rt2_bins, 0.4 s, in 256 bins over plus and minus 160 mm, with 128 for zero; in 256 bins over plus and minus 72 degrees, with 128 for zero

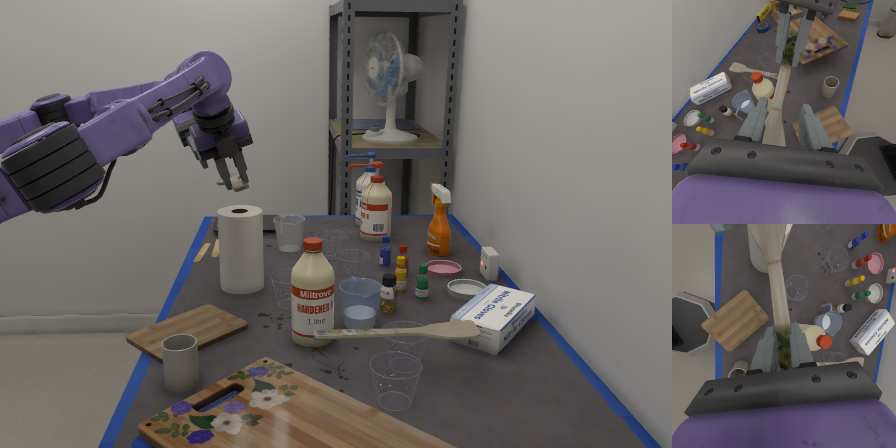R 551 -230 1131, 36 27 -89, 92 -24 30, 21. L 567 -102 1151, 1 -84 -54, -93 19 -31, 45. Camera 97 -1255 1391, 53 79 -30, 84 -55 1

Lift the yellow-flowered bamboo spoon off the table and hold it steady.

0 128 129 128 127 128 130 255 129 127 128 128 129 127 141
